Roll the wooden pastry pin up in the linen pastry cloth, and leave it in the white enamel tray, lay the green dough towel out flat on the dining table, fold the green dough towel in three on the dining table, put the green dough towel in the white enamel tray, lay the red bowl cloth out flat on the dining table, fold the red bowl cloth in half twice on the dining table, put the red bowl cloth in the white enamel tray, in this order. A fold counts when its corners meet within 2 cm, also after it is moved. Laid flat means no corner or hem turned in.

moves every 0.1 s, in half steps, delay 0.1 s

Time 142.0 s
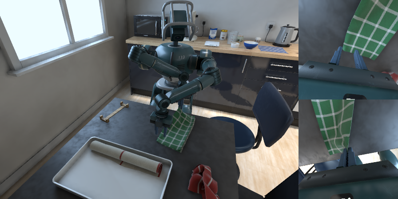C532 R549657477501599486408506539003e480572487 L514666423501600499591499459041e580590453

L501542514497508489500
L501542512498508492500
L501534507
L502522501
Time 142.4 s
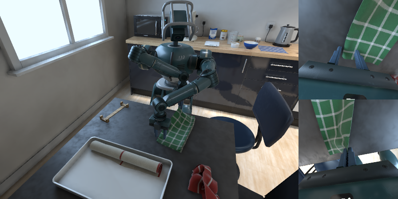C532 R549657477501599486408506539003e480572487 L514673426507600497589493454041e577593453

L500514500
hold
hold
hold
L506508497498500499494
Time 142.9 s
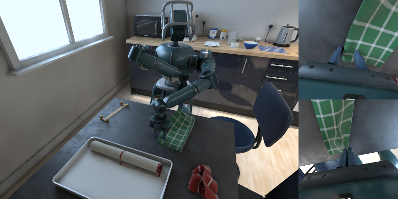C532 R549657477501599486408506539003e480572487 L515675426506600497589493454041e577595453

L513510493498500499480
L519510490
L524510488499498497490
L521510491499500497490
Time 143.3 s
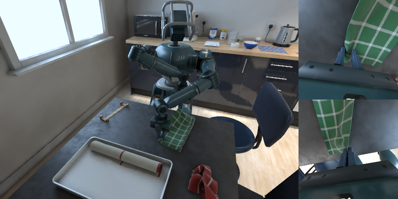C532 R549657477501599486408506539003e480572487 L516676425506600497589493454020e578595453

L518510492501500498490
L512508495500500500494
L508506498500500500495
L505502498
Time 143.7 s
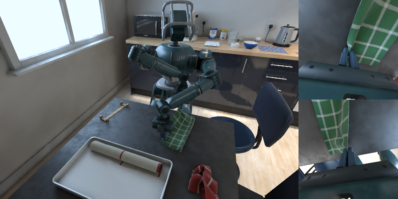C532 R549657477501599486408506539003e480572487 L519675424506600496589493455006e581595453

L503498499
L501496498
L500498500500500500490
hold
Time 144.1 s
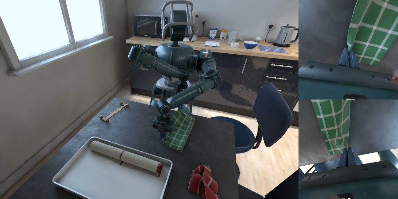C532 R549657477501599486408506539003e480572487 L519675423506600496589493454005e581594452

hold
R501500498 L503494499503500499500
R503498499501502503500 L505484496504500500500
R508496498 L509470491506498501500
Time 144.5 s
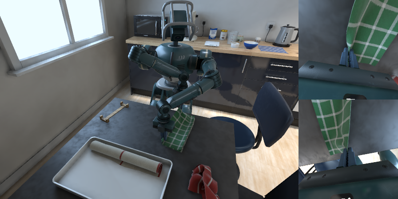C532 R549657477501599486408506539003e480572487 L519675424507600497589492454005e581594452

R514494496500504504500 L515460490509498500500
R514494496502504505500 L519450485513500500500
R515494497502506505500 L519446485513500500500
R514494496501506503500 L519448485513498500500
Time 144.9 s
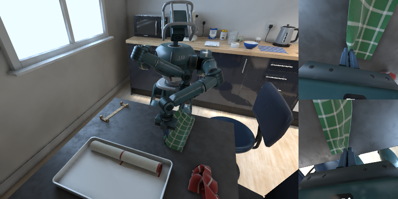C532 R551656476497599487409502542003e484572487 L523665421506600505589496454005e583592452

R514494496501506503500 L516454488511498501500
R509494496 L512466490509498500500
R506496497501502503500 L507478495
L504490497503500499500
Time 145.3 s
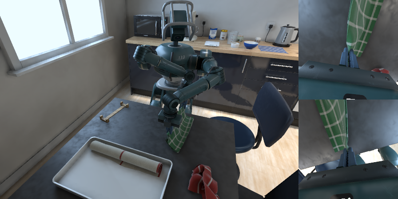C532 R554655475495599488411501545003e488572487 L526657419506599512590500455005e584589452

hold
hold
hold
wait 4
R504494497 L504494497
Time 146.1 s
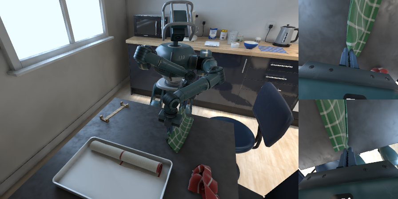C532 R554655475494599488411500545003e488572487 L526656418506599512589500455005e584589452

R509486496 L507486495
R514474494 L515472492e512480502
R516464491499498502500 L521462491500498500500e519476503
R513454489500492500500 L527454487500492500500e523474503
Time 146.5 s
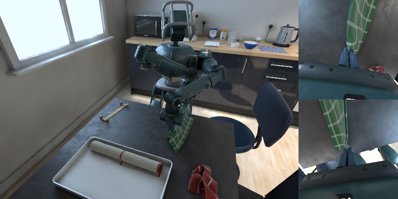C532 R556651474494599488411500545003e489571487 L528652417506599512590500455005e585587453

R501450489500486500500 L529450488500486500500e523472503
R480452491500478500500 L530452491500478500500
R461456497502470501500 L527456496499470502500
R436466502503460499500 L522466498499460502500
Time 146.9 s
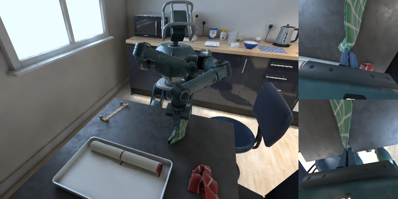C532 R555641472495599487406500533003e487568488 L534642415505599513594500467005e590582453

R418474506503452499500 L518472500500452500500
R404480510500448500500 L513480505500448500500
R399482512500448500500 L512482507500448500500
R398482509499446502500 L510482510499446502500
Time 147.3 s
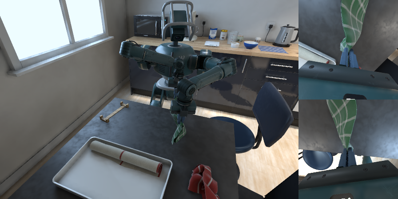C532 R537636473500599487400500500003e467567492 L538637415500599513600500500005e597578454

R396484504498446504500 L506484514499446502500
R397484497495446504500e400512556 L501484523496446503500e535472512
R397484493493446505500 L497484530493446505500e537466515
R398482487489444508500 L493480539489446508500
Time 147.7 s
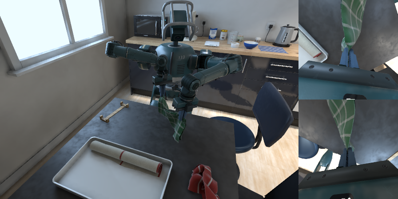C532 R516632474504599485408498462003e444569501 L539633419494599509592502538005e603574455

R399484480488444510500 L489482546488444510500
R401484477489444512500 L484482551489444512500
R400482474488446514500 L483482554488446514500
R407484475488450514500 L484484551490450515500
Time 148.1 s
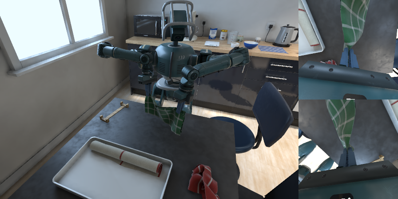C532 R495629470505598479430488430003e428574515 L536630429485599496570513570005e612567460

R415486477488454514500 L486486547492454514500e518464526
R431488481489460512500 L488488539493460512500
R446490487493468510500 L490490531494470511500
R462494491496478507500 L493494521498480508500
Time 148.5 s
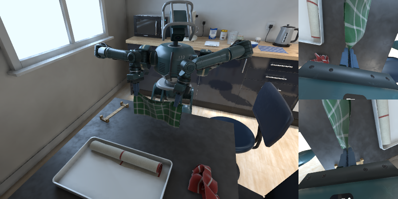C532 R478626465504596472456477413003e419579527 L533627438479597484544524587004e616559465

R477496492497488505500 L499496511500488504500
L500498504499494502500
hold
R500500500
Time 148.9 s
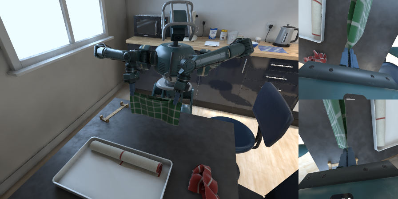C532 R474625464503596471464474411003e417580530 L533626441478596482536526590004e617557467

hold
hold
B502500499
B510497494
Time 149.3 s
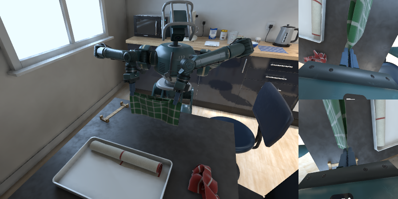C532 R474625464503596471464474411003e417580530 L533626441478596482536526589004e617557467

R500500500500498500500 B524491485
B538485476
B546481471
B545482472
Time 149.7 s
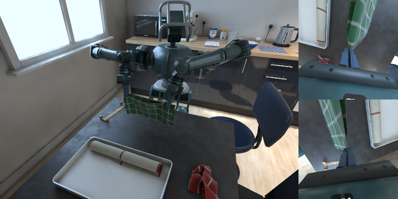C532 R463625458502596471460474412003e411580527 L520626432477596483541526588004e608557457

B536486478
B521492487
hold
hold
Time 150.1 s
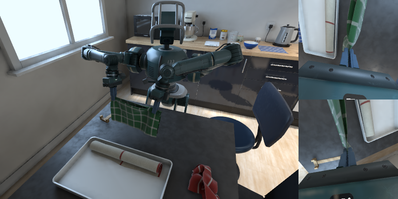C532 R448625452500596471455474414003e399580523 L504626422476596484546525585004e591557440

hold
hold
hold
hold
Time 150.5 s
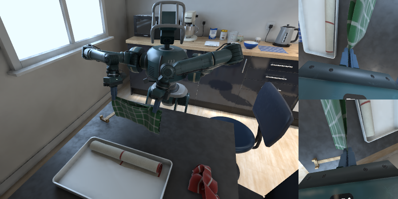C532 R449625452500596471455474414003e399580523 L505626423476596484546526585004e591557440

hold
hold
hold
hold
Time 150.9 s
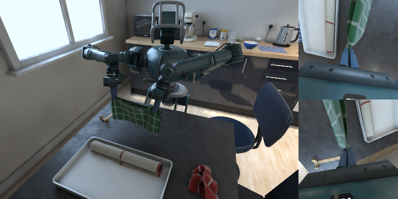C532 R449625452500596471455474414003e399580523 L505626423476596484546526585004e591557440

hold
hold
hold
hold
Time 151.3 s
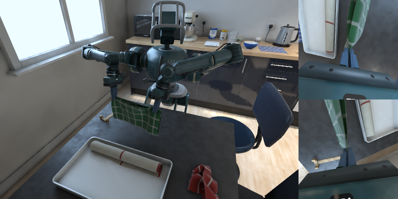C532 R449625452500596471455474414003e399580523 L505626423476596484546526585004e591557440

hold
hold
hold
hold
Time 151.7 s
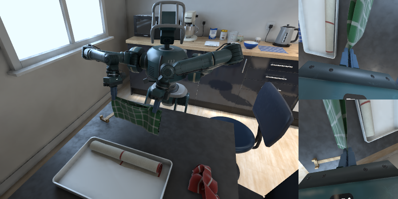C532 R449625452500596471455474414003e399580523 L505626423476596484546526585004e591557440

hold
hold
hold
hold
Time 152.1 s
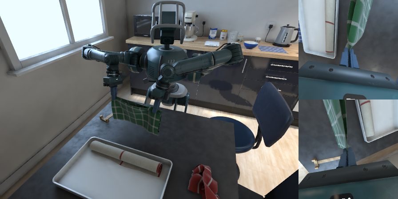C532 R449625452500596471455474414003e399580523 L505626423476596484546526585004e591557440

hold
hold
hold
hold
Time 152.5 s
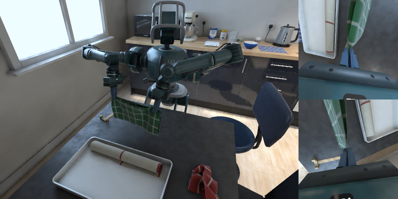C532 R449625452500596471455474414003e399580523 L505626423476596484546526585004e591557440

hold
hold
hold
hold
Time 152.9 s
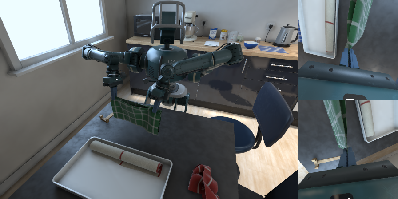C532 R449625452500596471455474414003e399580523 L505626423476596484546526585004e591557440

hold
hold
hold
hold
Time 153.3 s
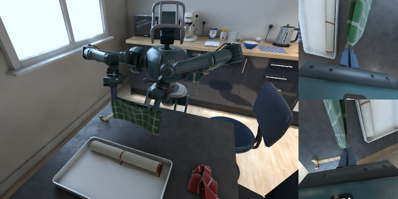C532 R449625452500596471455474414003e399580523 L505626423476596484546526585004e591557440

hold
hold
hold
R499500497 L499500497
R495500488499500502500 L497500489
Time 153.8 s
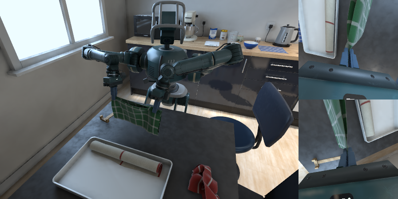C532 R449625452500596471455474414003e399580523 L505626423476596484546526585004e591557440

R492500473496498503500 L493500476497498501500
R483502446494498503500 L488500450492496502500
R475502423491498504500 L481500429489496503500
R470502407490498506500 L476500413487494502500
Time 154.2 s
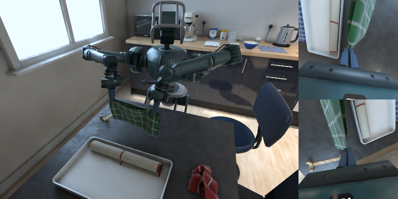C532 R447625444499595468456471415003e400581520 L503626415475595480544529585004e590558439

R469500397487496507500 L474500405486494504500
R468500395486496509500e525498450 L475500403486494504500e464514487
R466500394486496509500 L476498401486494506500e461514488
R466500394486496509500 L475498403484494505500
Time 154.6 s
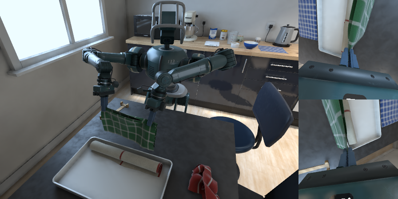C532 R440625423495592461460463416003e404581510 L498626396474592471540537584004e583562436

R466500394486496509500 L473500402484494505500
R466498394486496509500 L473500402486494504500
R466498394486496509500 L475498403486494504500
R465498395485498510500 L475498403486496506500
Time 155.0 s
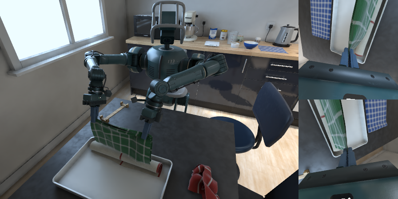C532 R433625401492588453465454419003e412583498 L492626375473588462535546581004e574567433

R467498396485498510500 L475498403484496505500
R468504399483498511500 L474504405481494506500
R468512403478498511500 L474512409477494508500
R467526412470498514500 L475526414468496513500
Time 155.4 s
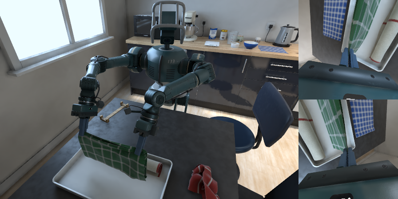C532 R428625382488583446469445422003e423587485 L487627358471583453531555578004e561576431

R469538422464498517500 L476538422463498514500
R473550436462500516500 L477550436463500514500
R478556452468500513500 L482556452469500511500
R490560481486500506500 L493560478486500506500
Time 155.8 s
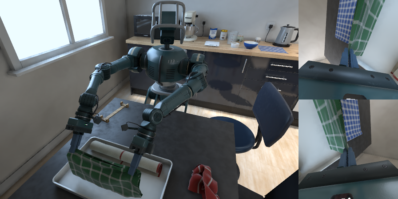C532 R422635364481565427476425439003e430595480 L481636341465566433524575561004e554587430

R499564506503500499500 L504562502503500499500
R507564526515500492500 L510562524516500495500
R510566537524500490500 L515564535523500492500
R513562543526502489500 L519564542526500489500
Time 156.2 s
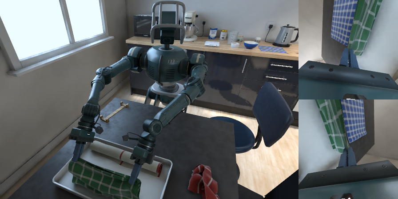C532 R422648366482568429475427436003e431602479 L482649342465568436525573564004e552594430

R516562547528502490500 L519564544526498489500
R515560549528502490500 L520562547528498490500
R517560550528500490500 L521560550528500490500
R518556551528500490500 L521554550529500488500
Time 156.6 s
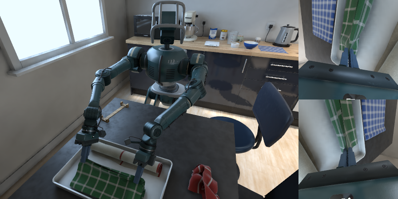C532 R426660375487581443470442424003e429605480 L486662352471581450529558576004e554597429

R516548547528500490500 L519546546528500490500
R514538542526500489500 L517538541525500491500
R513530536523500492500 L516530534521500491500
R509518525516502495500 L510518524515500492500
